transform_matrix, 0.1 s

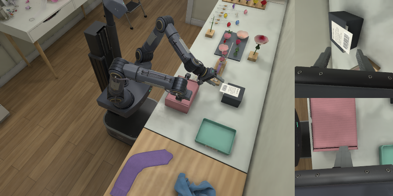R 488 -111 156, 0 41 -91, 100 2 1, 0. L 638 119 121, 77 25 -58, -60 1 -80, 60. Base. Camera 668 -806 1117, -30 50 -81, 88 46 -4
right matrix: -0.024 1.000 0.001 0.488 0.912 0.021 0.409 -0.111 0.409 0.011 -0.913 0.156; gripper: 0.000
left matrix: 0.198 -0.603 0.772 0.638 -0.967 0.007 0.253 0.119 -0.158 -0.797 -0.582 0.121; gripper: 0.060
base: 0.000 0.000 0.000

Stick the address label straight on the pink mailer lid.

right matrix: -0.023 1.000 0.002 0.488 0.912 0.020 0.409 -0.111 0.409 0.011 -0.912 0.156
left matrix: 0.206 -0.604 0.770 0.648 -0.966 0.001 0.260 0.123 -0.158 -0.797 -0.583 0.113
